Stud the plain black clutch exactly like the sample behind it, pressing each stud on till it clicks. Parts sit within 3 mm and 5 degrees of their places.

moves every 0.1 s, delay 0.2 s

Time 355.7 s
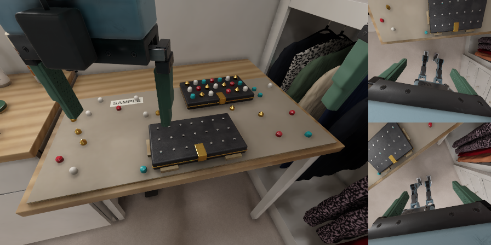C545 R561533284501600500599499490110e623494239 L482536285501600500599499489110e407499282 E506545

hold
R500501500 L500501500
Re501496500 Le499497500
R500501501e502492500 L500501500e498493500
Re502488499 Le498490499
Re502488499 Le498490499
R500500500e501489498 L499500500e498490499
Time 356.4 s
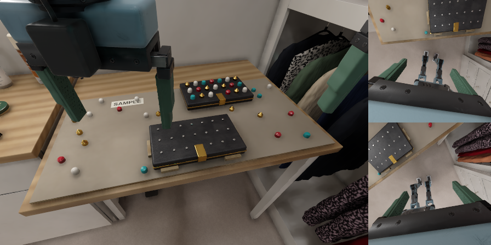C545 R562536285501600500599499490110e623495240 L483539286500600501599500489110e407500282 E506545

R500499499e501491499 L500499500e498492499
L500499500
L500500500
hold
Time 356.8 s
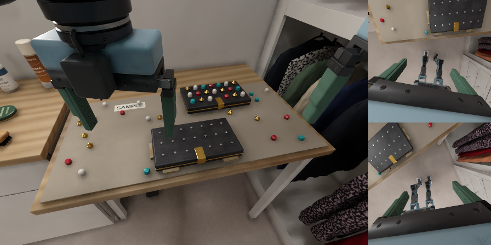C545 R562543288501600500599499490110e624498243 L483546289501600500599500489110e407503285 E506545

hold
R500499500
hold
B504500506
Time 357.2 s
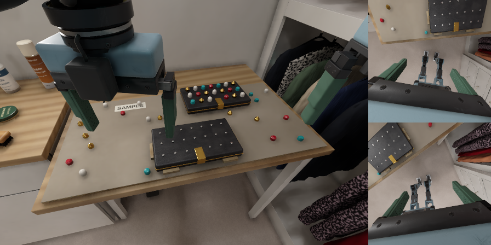C545 R562543288501600500599499490110e624498243 L483546289500600500599500489110e407503285 E506545

B514500520
B526499537
B536499551
B543500561
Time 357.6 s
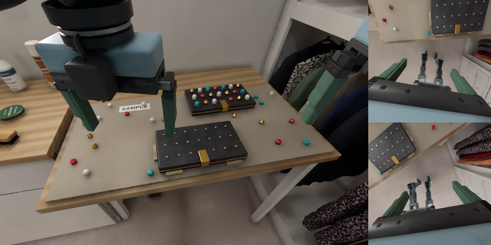C545 R562543289501600501599500490110e624498241 L483546290501600501599500489110e408503286 E506545

B545501564
B543501562
B538500555
B529500543
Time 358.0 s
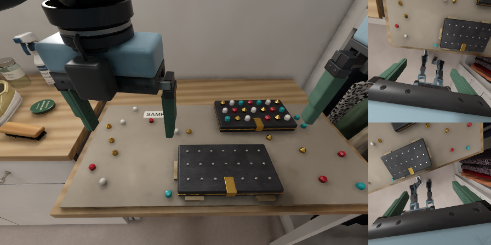C545 R562543288501600500599499490110e624498237 L483546289500600500599500490110e408503284 E506545

B518500527
hold
hold
R500499497
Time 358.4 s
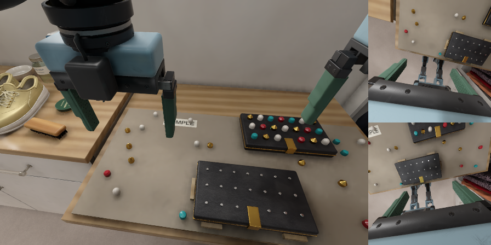C545 R562544288501600500599499490110e624498241 L483546289501600500599499489110e407503284 E506545

hold
hold
hold
hold
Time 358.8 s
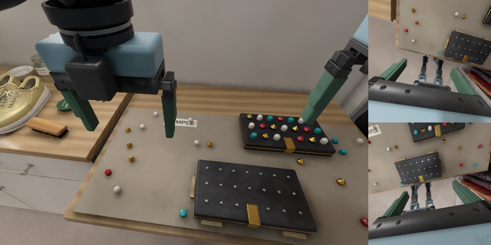C545 R562543288501600500599499490110e624498243 L483546289501600501599500489110e407503285 E506545

hold
hold
hold
hold
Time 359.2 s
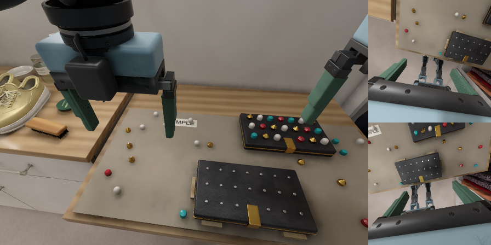C545 R562543288501600500599499490110e624498243 L483546289501600501599500489110e407503285 E506545

R502500500
R505500500500501499500
R510500500501503499500
R516500499501504498500e506499488
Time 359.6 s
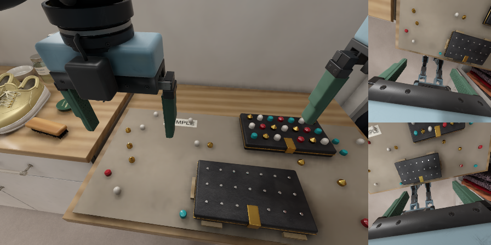C545 R563543288501600500599499490110e624498243 L483546289501600501599500489110e407503285 E506545

R521500498501505498500e507499485
R524501498502506497500e509500483
R529502497502507497500e510502480
R533502495502508497500e512504477
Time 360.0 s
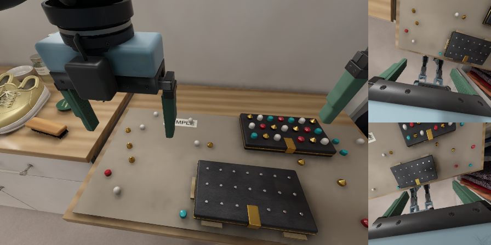C545 R570544288504600502598497483110e627498238 L483546289501600501599499489110e407503285 E506545

R535503493502509497500e513506476
R536504491501510497500e514508474
R538507488501510498500e513511473
R538510486501510499500e515515471
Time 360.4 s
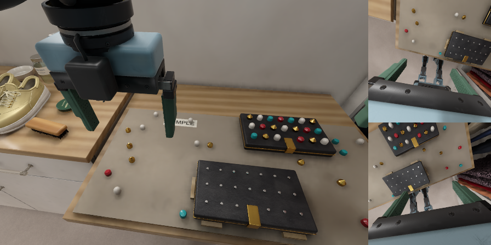C545 R585545286509600504595493470110e632500229 L483546290501600501599499489110e407503285 E506545

R536512485500509499500e515518472
R534516484500508500500e513521474
R530519483499508501500e513525475
R525521483499507502500e513529478
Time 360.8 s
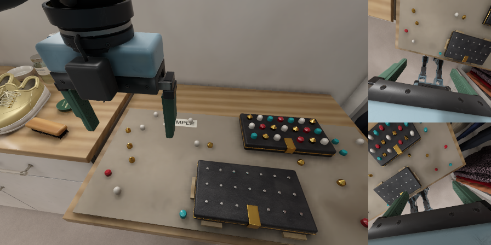C545 R601549280510599504590492456110e639507216 L483546289501600500599499489110e407503285 E506545

R520525485499505503500e511531483
R515528486498503503500e510533486
R509529489498502503500e509535490
R503529492498500504500e507535495
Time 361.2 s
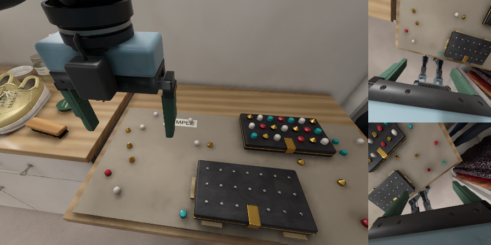C545 R612560272507600502585495448110e645520206 L483546289501600501599499489110e407503285 E506545

R497529494498498504500e505536501
R492528497498497504500e504536505
R488527499498495503500e502533509 Le500501500
R484525502499493503500e500530513
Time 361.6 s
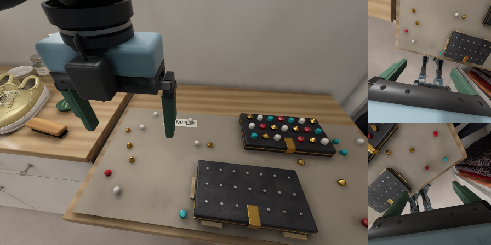C545 R613572269501600499586499449110e648536204 L483546289501600500599499489110e407503285 E506545

R480522504499492502500e500530516
R479519505500491501500e498527519
R478517507500491501500e497524521
R477514507500491501500e495520523
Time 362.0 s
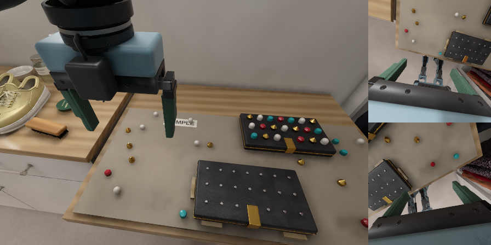C545 R605583270497600497591502458110e648550209 L483546289501600501599500489110e407503285 E506545

R478511507501490500500e494517523
R479509506501490499500e494514522
R480507505501492499500e494510521
R482505505501492499500e495507519
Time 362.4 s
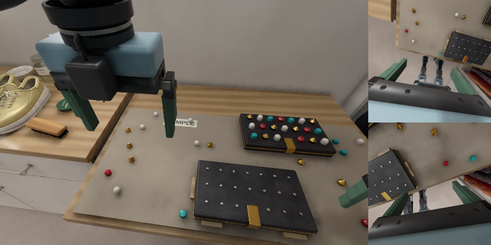C545 R596589273496600497596503472110e646560219 L483546290500600501599500489110e407503285 E506545

R485504505501493499500e495506517
R487503504502494499500e494504515
R490502503501495499500e496503511
R492501502501496499500e497502509
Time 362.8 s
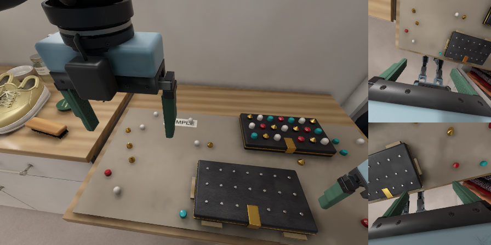C545 R588591275498600499598501483110e643563228 L483546289500600501599500489110e407503285 E506545

R495500501501497499500e498501506
R497501500e499500503
hold
hold
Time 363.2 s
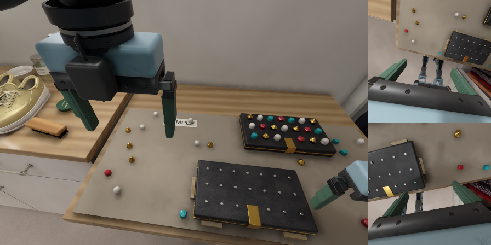C545 R585592276500600500599500488110e642565232 L483546289500600500599500489110e407503285 E506545

R512501498500500500460e507489485 L500512511500500500460
R524503497500500500460e513478470 L498524522500500500460
R531505496500500501460e513474462 L493532525500500500460
R534505495500500501460 L486536523500500500460
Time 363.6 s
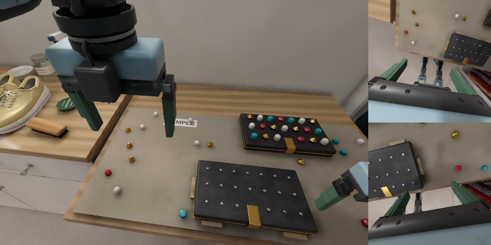C545 R589592275500600500599500489098e643563230 L483550293500600500599500489100e407505286 E506545

R535505494500501500460 L478538518500501500460
R536505494500501500473 L473538513500501500470
R536505495 L470536508e474521492
R536505495 L469535506e472518488
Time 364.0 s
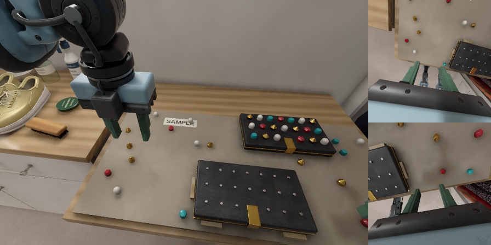C545 R604595273500600500599500488040e648551213 L475566302500600500599500489043e401515288 E506545

R536505495 L468535506
R536505495 L468536506
R536506495 L469537506
R535508495501500500500 L470536506
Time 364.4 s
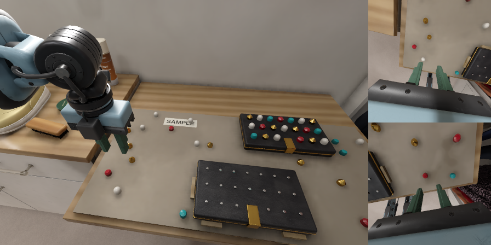C545 R620597271500600499599500489035e648539201 L461582305500600500599500489034e389525284 E506545

R531513495 L474536505
R526515496 L479534503500501500500
R517515498 L487528503e493510494
R508514499 L493521502500500500500
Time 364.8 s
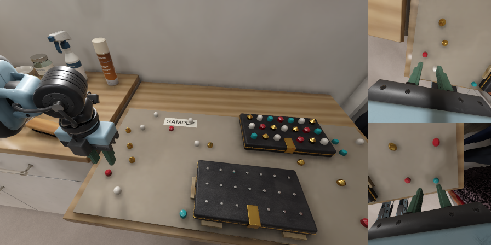C545 R633601269499600500599501489035e646532194 L450597308500600500599500489034e379535278 E506545

R503509499 L498511501
hold
hold
hold
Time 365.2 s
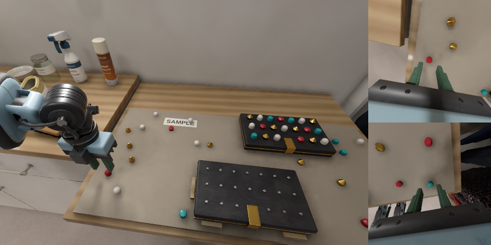C545 R638606268500600500599500489035e646531194 L446606308500600500599500488034e377538276 E506545

E499500
E489502
E476504
E471505
hold
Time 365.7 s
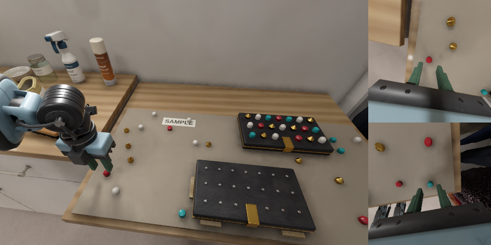C545 R637606271500600500600500491035e647531197 L444606307500600500600500491034e376538273 E505545

hold
hold
hold
hold
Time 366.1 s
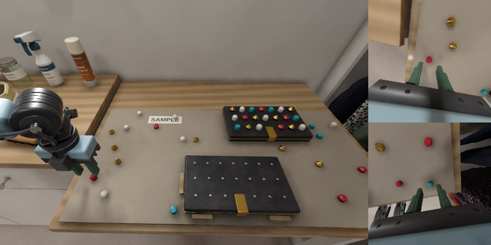C546 R632606283500600500600500500035e649531210 L437606302500600500600500499034e372538262 E500546

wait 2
L499508502
L498516503
L498519502
L499518501
L500514500
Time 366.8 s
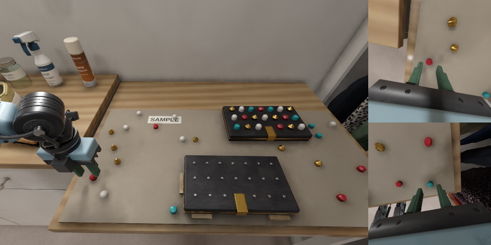C546 R632606283500600500600500500035e649531211 L437609302500600500600500500034e373539262 E500546

L500509500
L500504500
hold
hold
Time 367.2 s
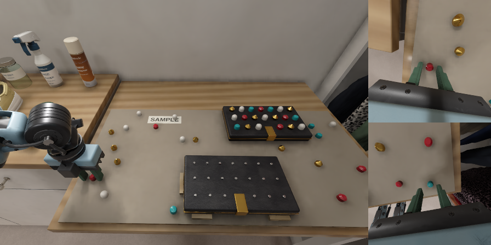C546 R632606283500600500600500500035e649531210 L436615303500600500600500500034e373542263 E500546

hold
L500500500500500500466
hold
hold
hold
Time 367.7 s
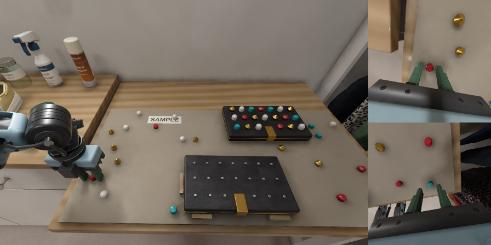C546 R632606283500600500600500500035e649531210 L436616302500600500600500500028e373542263 E500546

L501491500
L501474500
L510464500e502482502
R500500500 L524464499e514480515
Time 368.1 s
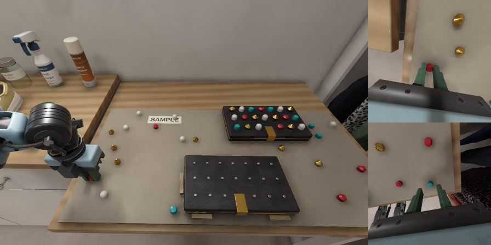C546 R632606283500600500600500500035e649531210 L437614302500600500600500500018e373542263 E500546

L537473499e521484524
R500500501 L547485498e531490532
L551495498e538493535
L552500498e540494533
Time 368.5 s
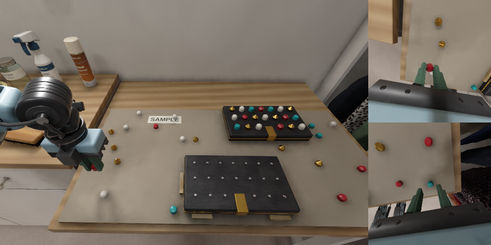C546 R632606283500600500600500500035e649531211 L446599302500600500600500500018e378534268 E500546

L552500498
L553500497
L553500497
L553500498500500500500e548496521
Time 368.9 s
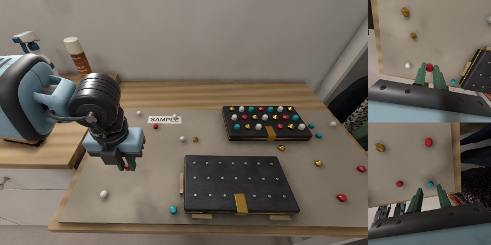C546 R632606283500600500600500500035e649531211 L469598301500600500600500500018e396531283 E500546

L553500498
L553500498
L551500498
R499500500 L548501498
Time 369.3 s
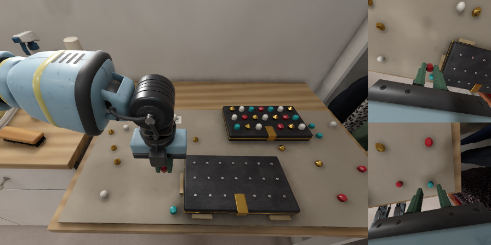C546 R632605283500600500600500500035e649531210 L493598300500600500600500500018e418531293 E500546

L540501498
L529502499
L518502500
R500500500 L507501500
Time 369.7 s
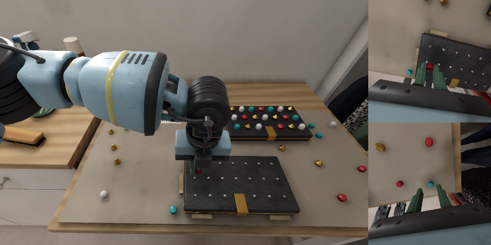C546 R632605283500600500600500500035e649531210 L514598299500600499600500500018e438532296 E500546

hold
hold
L500500500
R500502500 L501502500
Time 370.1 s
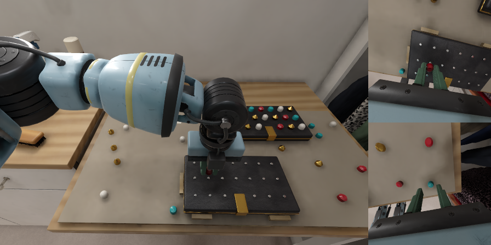C546 R632605283500600500600500500035e649531210 L519599299500600499600500500018e443533296 E500546

R501509497500501500500 L502510499e503501500
R502517495 L502518498
R502520497 L502516498
R500519499 L500510499
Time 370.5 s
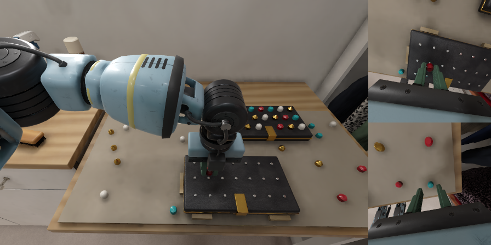C546 R632607283500600500600500499035e649531210 L519601299500600499600500500018e443533296 E500546

R500514500 L500506500
R500509500 L500505500
R500505500 L500503500
hold
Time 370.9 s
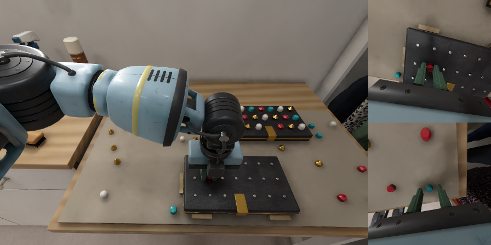C546 R632615282500600500600500499035e649532212 L520606298500600500600500500018e444536297 E500546

hold
hold
R500500500500500500466 L500502500500500500510
L500502500500500500507
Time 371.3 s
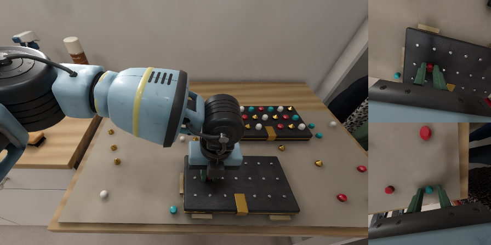C546 R632616282500600500600500499035e649533212 L520607298500600500600500500018e444536297 E500546

hold
hold
R499490500 L500495500
R498473500 L500487500
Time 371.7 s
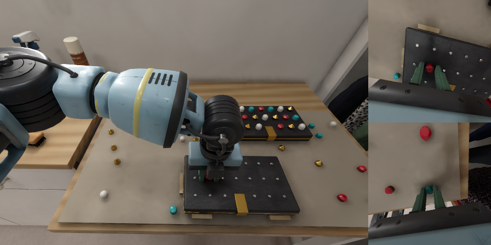C546 R632616282500600500600500499018e649533212 L520607298500600500600500500028e444537297 E500546

R490463502 L500486500
R474463506 L500492500
R462473509 L500498501500500500475
R457488510499499500500 L500501501
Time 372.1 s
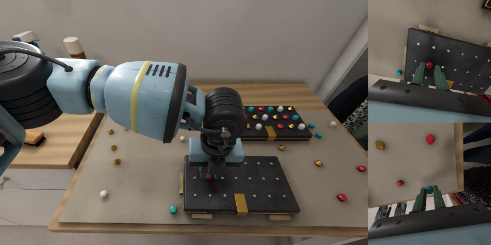C546 R629604282500600500600500499018e649530210 L520603298500600500600500500025e444535297 E500546

R460496509 L500503500
R469499507500500500500 L500504500
R481500504 L500504500
R492501502
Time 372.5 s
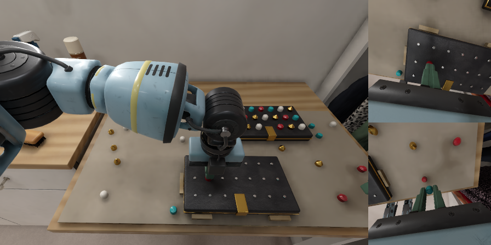C546 R611599286500600500600500500018e650540218 L520603298500600499600500500000e444534296 E500546

hold
hold
R500500500
L500506500
L500510500
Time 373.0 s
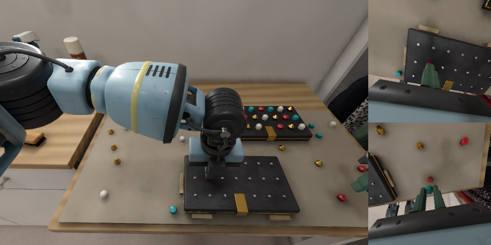C546 R608599287500600500600500499018e650544222 L520603299500600500600500500000e444535297 E500546

L500512500
L500512500
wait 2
R493500503 L494498502
R485500505 L486486506500500500534
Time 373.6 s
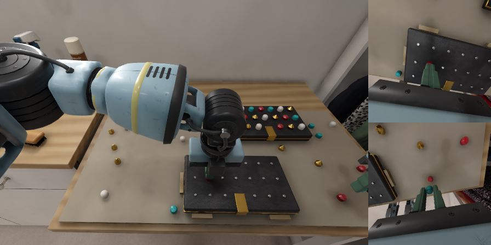C546 R608599287500600500600500499018e650544223 L520604299500600500600500500000e444535297 E500546

R479499506 L472483512
R476499505 L460489516500500500500
R476500505e493520523 L454495518
R476500505e492519523 L453498519
